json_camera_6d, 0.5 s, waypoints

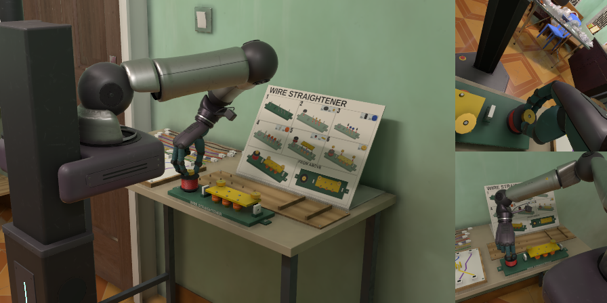R -107 53 1721, 1 95 30, -87 16 -47, 19, tips 15 29 124, 24 62 125, 6 64 125, -10 43 56, -22 42 51. Base. Camera 632, 0 -95 -30
{"arm": {"position": [-0.107, 0.053, 1.721], "rotation": [0.493, 0.256, -0.831, -0.870, 0.156, -0.468], "gripper": 0.019, "thumb": [0.015, 0.029, 0.124], "index": [0.024, 0.062, 0.125], "middle": [0.006, 0.064, 0.125], "ring": [-0.010, 0.043, 0.056], "little": [-0.022, 0.042, 0.051]}, "base": [0.000, 0.000, 0.000]}

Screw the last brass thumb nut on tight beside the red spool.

{"arm": {"position": [-0.109, 0.053, 1.720], "rotation": [-0.688, 0.214, -0.693, -0.725, -0.206, 0.657], "gripper": 0.004, "thumb": [0.017, 0.043, 0.120], "index": [0.023, 0.057, 0.124], "middle": [0.006, 0.058, 0.123], "ring": [-0.011, 0.042, 0.056], "little": [-0.022, 0.042, 0.051]}, "base": [0.000, 0.000, 0.000]}
